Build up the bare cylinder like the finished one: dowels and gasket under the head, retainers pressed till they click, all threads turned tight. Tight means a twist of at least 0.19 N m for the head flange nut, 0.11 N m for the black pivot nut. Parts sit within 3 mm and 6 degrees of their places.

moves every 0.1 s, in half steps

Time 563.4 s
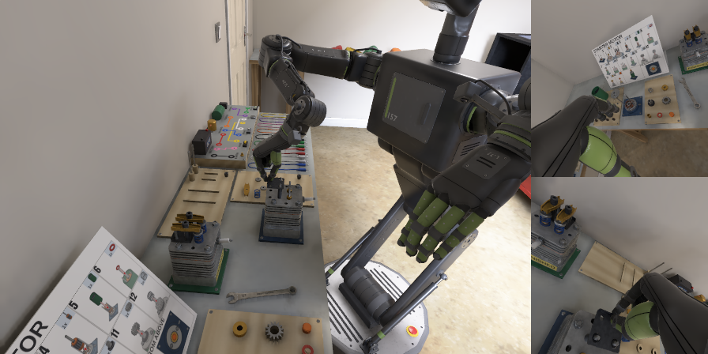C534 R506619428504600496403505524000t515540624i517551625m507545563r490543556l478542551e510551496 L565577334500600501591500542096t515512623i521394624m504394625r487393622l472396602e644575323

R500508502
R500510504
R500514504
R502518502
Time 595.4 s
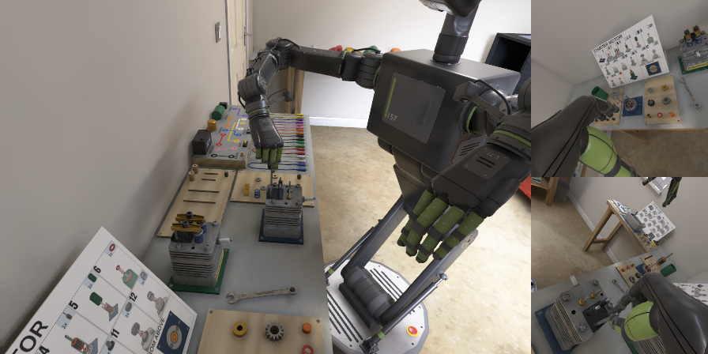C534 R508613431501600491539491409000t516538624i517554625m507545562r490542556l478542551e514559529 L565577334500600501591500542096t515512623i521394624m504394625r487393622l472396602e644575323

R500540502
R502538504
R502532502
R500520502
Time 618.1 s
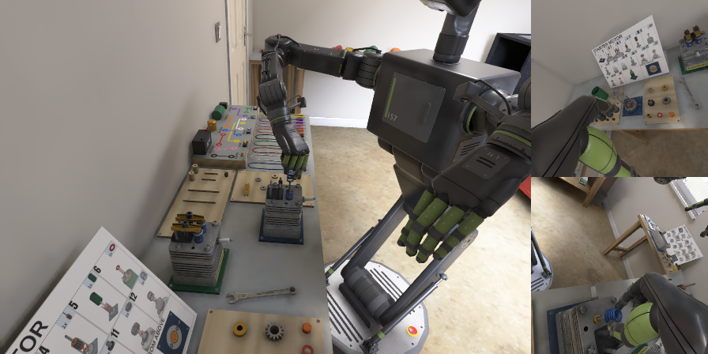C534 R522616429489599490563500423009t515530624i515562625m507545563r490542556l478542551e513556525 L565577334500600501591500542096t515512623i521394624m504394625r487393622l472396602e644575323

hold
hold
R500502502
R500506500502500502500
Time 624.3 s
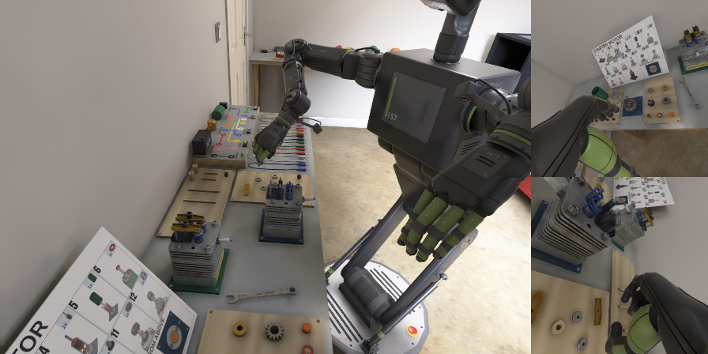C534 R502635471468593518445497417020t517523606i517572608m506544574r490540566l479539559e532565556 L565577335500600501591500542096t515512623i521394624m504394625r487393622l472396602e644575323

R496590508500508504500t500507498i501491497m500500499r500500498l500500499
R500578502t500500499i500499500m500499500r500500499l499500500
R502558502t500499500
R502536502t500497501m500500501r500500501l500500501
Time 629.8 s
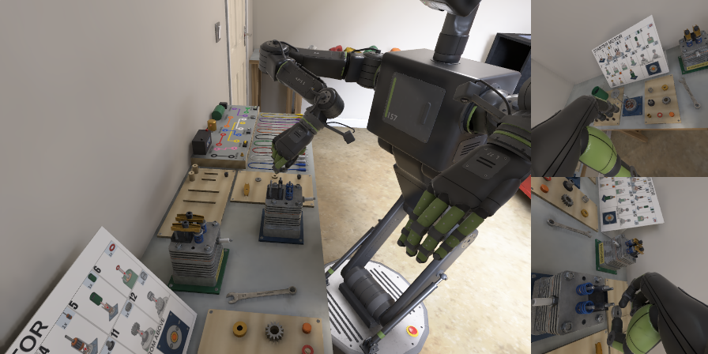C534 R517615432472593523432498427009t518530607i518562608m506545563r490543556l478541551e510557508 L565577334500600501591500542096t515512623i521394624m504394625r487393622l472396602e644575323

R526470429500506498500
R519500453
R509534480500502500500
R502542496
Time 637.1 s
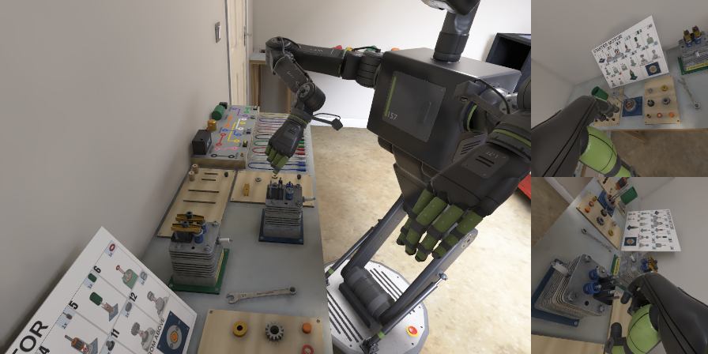C534 R513620442468594510470500404019t516523607i517570608m506544574r490540566l479539559e517558534 L565577335500600501591500542096t515512623i521394624m504394625r487393622l472396602e644575323

R475530581498442494500e574494618
R478520563498454496500e556494574
R480518553498460498500
R482520551500462498500
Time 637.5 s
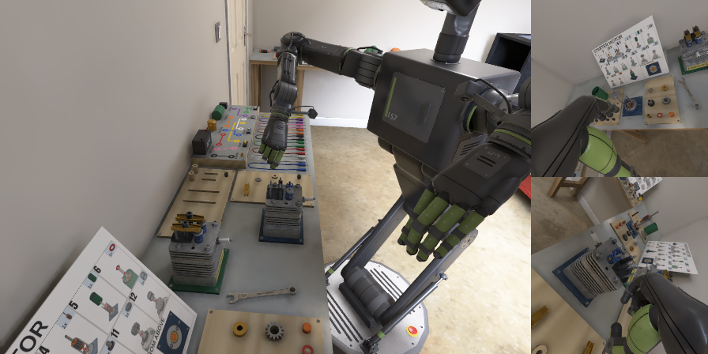C534 R507626457470595497507499400019t516523607i517570608m506544574r490540566l479539559e530558554 L565577335500600501591500542096t515512623i521394624m504394625r487393622l472396602e644575323

R482518551500462498500
R482518553500462498500e525524527
R484520553500462496500e519530521
R482522559500458496500e512522512
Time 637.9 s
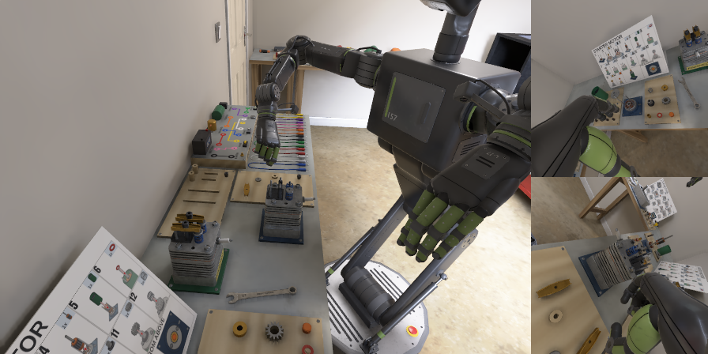C534 R503630468474596489534499406019t516523607i517570608m506544574r490540566l479539559e536562560 L565577335500600501591500542096t515512623i521394624m504394625r487393622l472396602e644575323

R474526571500448498500
R474536571498446498500
R478556559498456496500
R485572538500470498500
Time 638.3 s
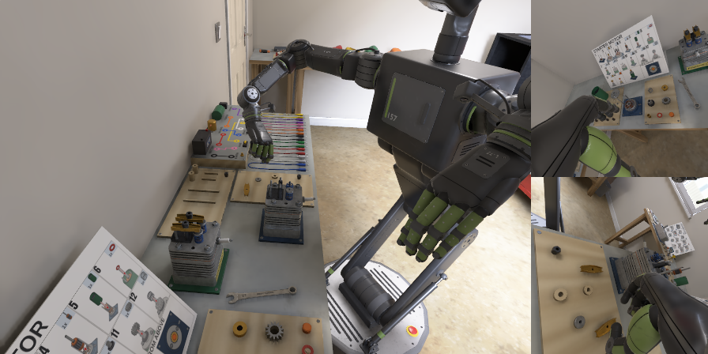C534 R497640482482596480564497424019t516523607i517570608m506544574r490540566l479539559e535566559 L565577335500600501591500542096t515512623i521394624m504394625r487393622l472396602e643576323

R495570518500484500500
R500560504
R502544500
R502526500
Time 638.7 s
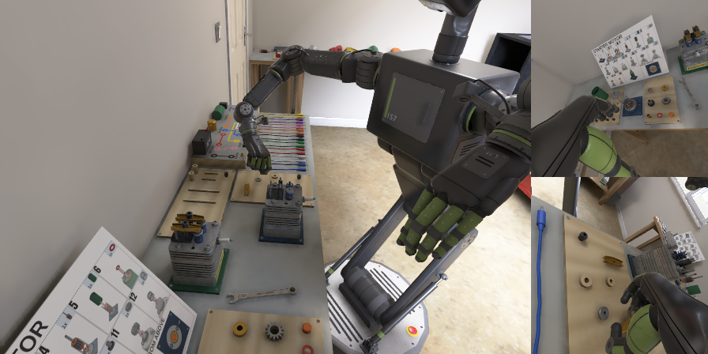C534 R496653484483596479570496428019t516523607i517570608m506544574r490540566l479539559e531570555 L565577335500600501591500542096t515512623i521394624m504394625r487393622l472396602e644576323

R502512500
R502502500
hold
hold
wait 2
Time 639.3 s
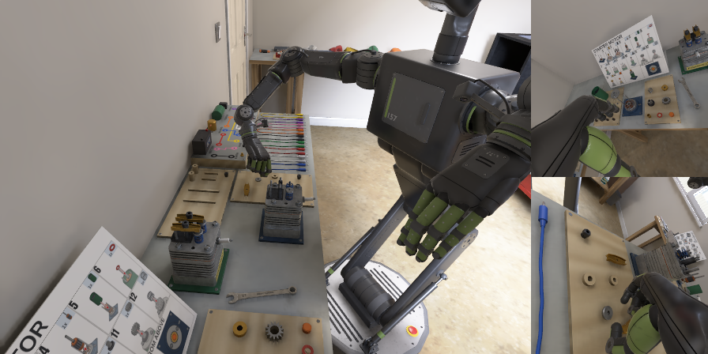C534 R497655484483596479570497428019t516523607i517570608m506544574r490540566l479539559e531571554 L565577335500600501591500542096t515512623i521394624m504394625r487393622l472396602e644576323

R504498500
hold
R502498500
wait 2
R502510500
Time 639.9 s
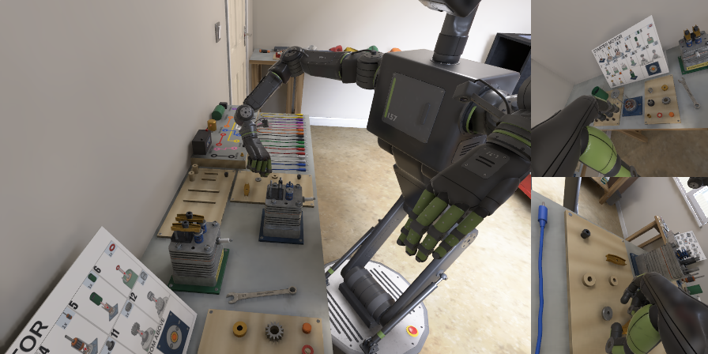C534 R497655483483596479569497428019t516523607i517570608m506544574r490540566l479539559e531571554 L565577335500600501591500542096t515512623i521394624m504394625r487393622l472396602e644576323

R504522500
R504528500
R502524500
R502514500
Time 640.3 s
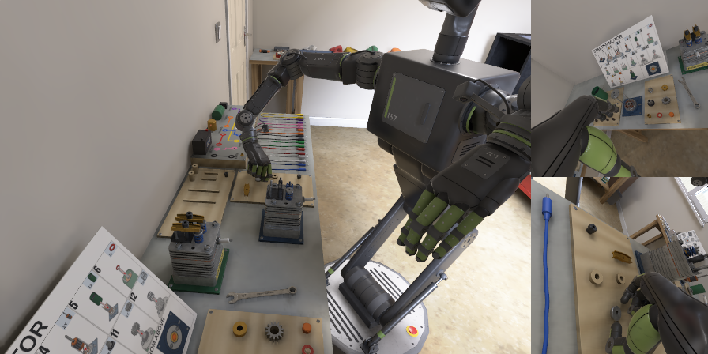C534 R497661483483596479569496428019t516523607i517570608m506544574r490540566l479539559e530573553 L565577335500600501591500542096t515512623i521394624m504394625r487393622l472396602e644576323

hold
hold
hold
Rt501505500i501495500
hold
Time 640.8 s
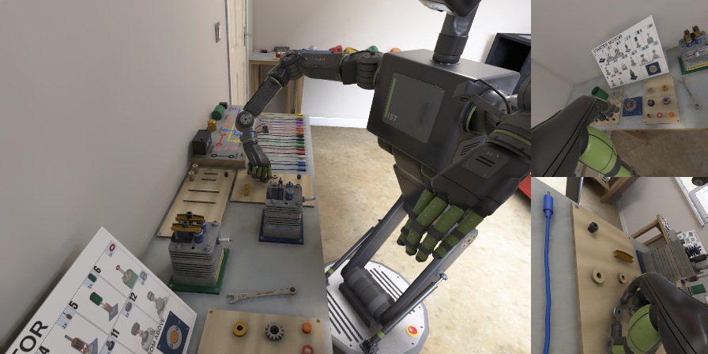C534 R497661483483596479570496428016t517525607i517568608m506544574r490540566l479539559e529573552 L565577335500600501591500542096t515512623i521394624m504394625r487393622l472396602e644576323

Ri501495500
Ri500495500
Rt500501500i500495500
Rt500502500i500495500
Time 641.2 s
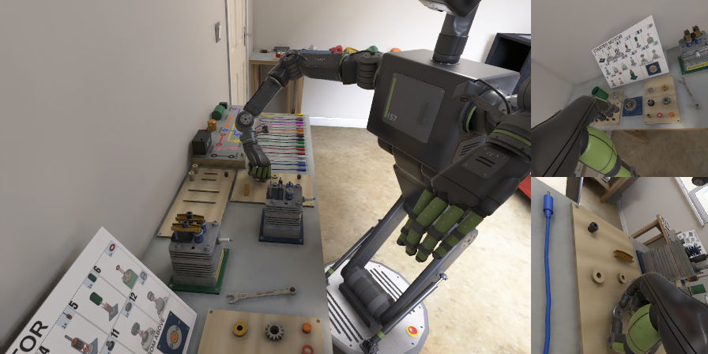C534 R497661483483596479570496428010t517528607i518562608m506544574r490540566l479539559e529573552 L565577335500600501591500542096t515512623i521394624m504394625r487393622l472396602e644576323

Rt500503500i501494500
Rt500500499i500498499
Rt501503497i501496497m500500498r500500499l500500499
Rm500500497r500500497l500500497
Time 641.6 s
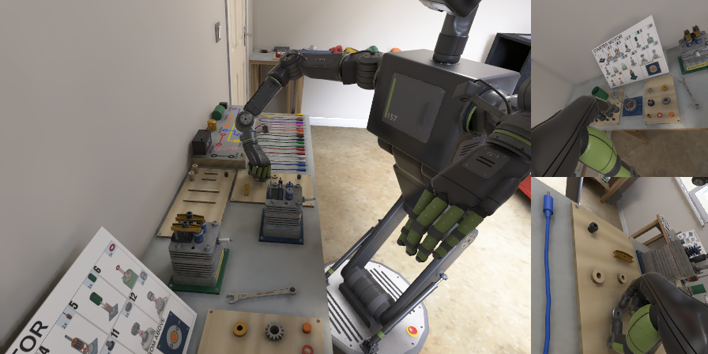C534 R497661483483596479569497428009t518529606i518561608m507544573r490540565l479539559e529573553 L565577335500600501591500542096t515512623i521394624m504394625r487393622l472396602e644576323

Rt500505498i501495498m500500497l501500497
R502498500i501493497m500500497r500500497
R502494500t499505498m500500497r500500497l501501498
R502490500t499505498i501492496m500500497l500500498
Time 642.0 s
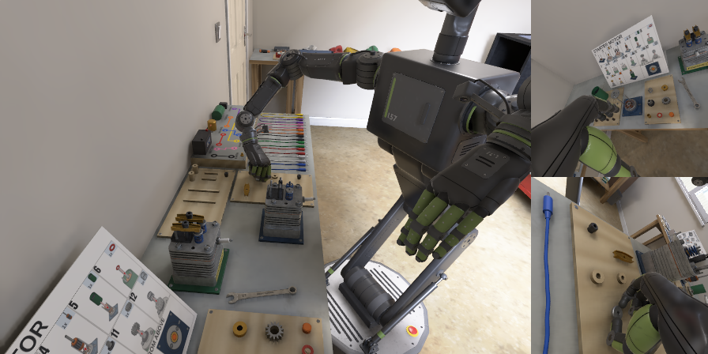C534 R497661483483596479569496428008t518530607i518562609m507544569r490540562l479540556e529573553 L565577335500600501591500542096t515512623i521394624m504394625r487393622l472396602e644576323

R500484500t499506497m500500497r500500497l500500498
R500482500m500500497r500500497l500500498
R502480500e502486504
R502476500i502492496m500500497r500501498l500501498
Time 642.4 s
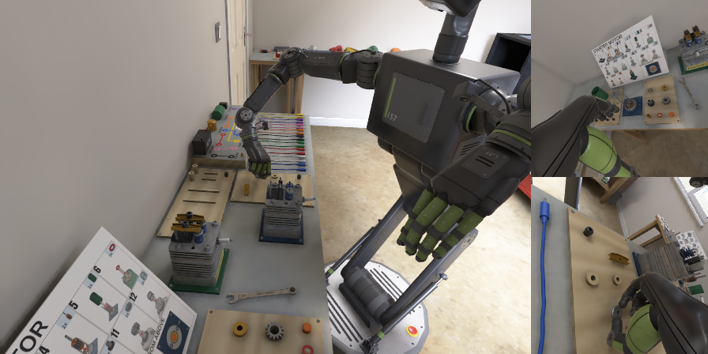C534 R497657483483596479570497428008t518530607i518562609m507544566r490540559l479540553e530571553 L565577335500600501591500542096t515512623i521394624m504394625r487393622l472396602e644575323

R502480500
hold
Rm500501498r499501498l500501499
hold
hold
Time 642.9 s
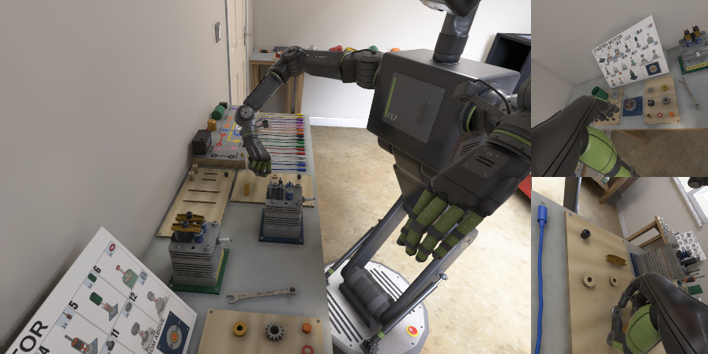C534 R497655483483596479570497428008t518530607i518562609m507545563r490542557l478541551e530570554 L565577335500600501591500542096t515512623i521394624m504394625r487393622l472396602e644575323

R502482498r500502499l500501499
R506466494
R511454478500502500500
R521452457502502500500
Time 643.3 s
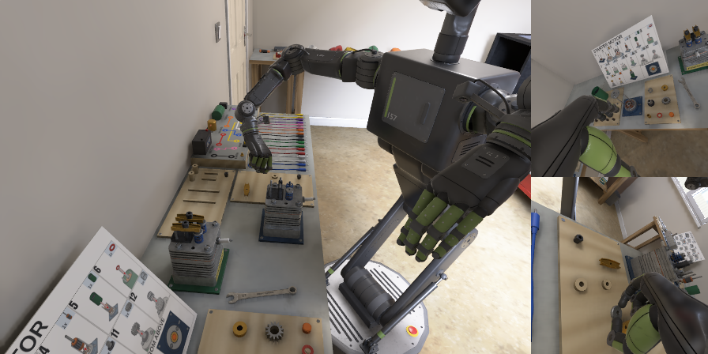C534 R498649481483596479569496428008t518530607i519562609m507545563r490543556l478542551e531569555 L565577335500600501591500542096t515512623i521394624m504394625r487393622l472396602e644575323

R528450439502502502500
R534446425502504502500e483480485
R535446419e477478477
R537446417500504500500e471478469
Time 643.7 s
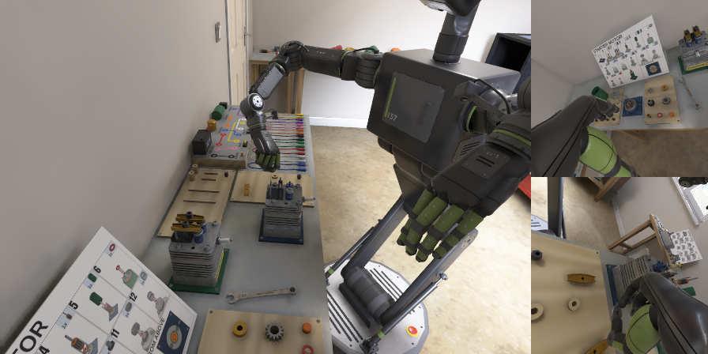C534 R505638466482596481568498426008t518530607i519562609m507545563r490543556l478542551e528565552 L565577335500600501591500542096t515512623i521394624m504394625r487393622l472396602e644575323

R537446419500504500500
R537444419500504502500
R535446419502504502500
R535446419e466462443
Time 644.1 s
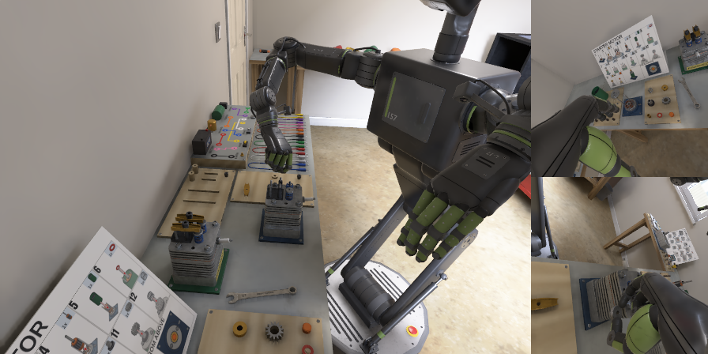C534 R512627448480596483565500424008t518530607i519562609m507545563r490543556l478542551e521560543 L565577335500600501591500542096t515512623i521394624m504394625r487393622l472396602e644575323

R535446421500504500500
R534450425500504500500
R528468437500502502500
R523492455500502502500
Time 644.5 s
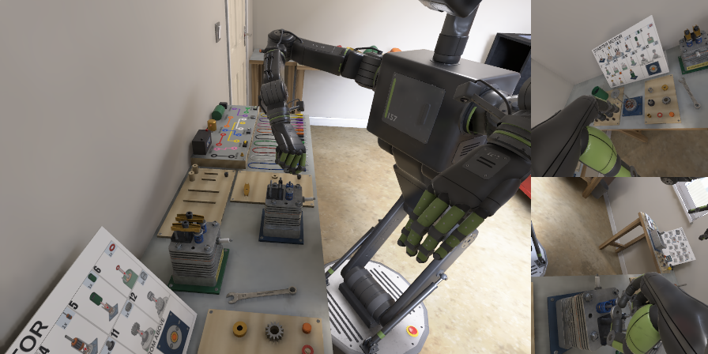C534 R519617431479596484564501423008t518530607i519562609m507545563r490543556l478542551e515552529 L565577334500600501591500542096t515512623i521394624m504394625r487393622l472396602e643576323

R513514478
R504524496
R500518504
R500506504
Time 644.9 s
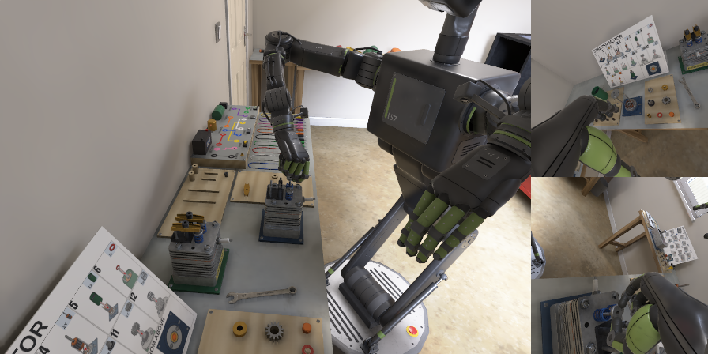C534 R521621428479596484563501423008t518530607i519562609m507545563r490543556l478542551e514553525 L565577334500600501591500542096t515512623i521394624m504394625r487393622l472396602e644576323

hold
hold
R502502502498500500500
R502506504496500502500e500500500
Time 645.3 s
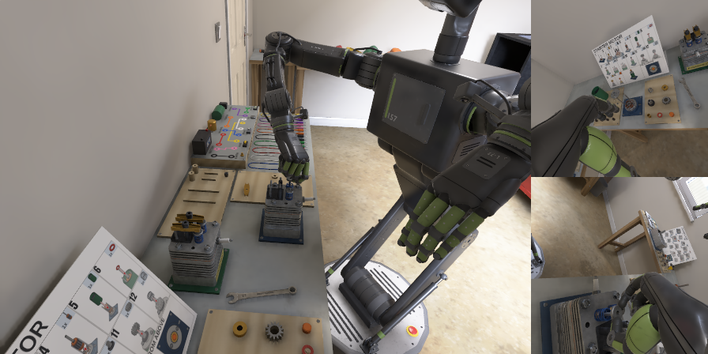C534 R521622428479596483563500423008t518530607i519562609m507545563r490543556l478542551e514553526 L565577334500600501591500542096t515512623i521394624m504394625r487393622l472396602e644576323

R500508504
R500506502
R502510504
R502508502
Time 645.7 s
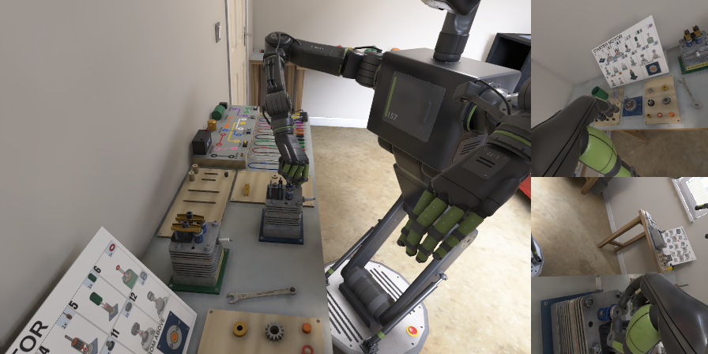C534 R521624428478596482563500423008t518530607i519561609m507545563r490543556l478542551e514554526 L565577334500600501591500542096t515512623i521394624m504394625r487393622l472396602e644575323

R502508502
R500508502
hold
R502500502
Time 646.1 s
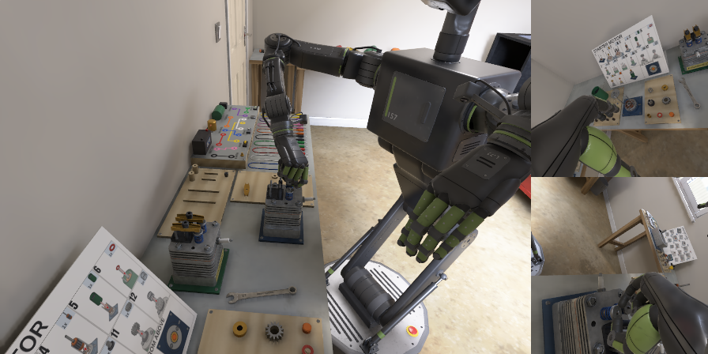C534 R521625428478596482563500423008t518530607i519561609m507545563r490543556l478542551e514555526 L565577334500600501591500542096t515512623i521394624m504394625r487393622l472396602e644575323

hold
hold
hold
hold
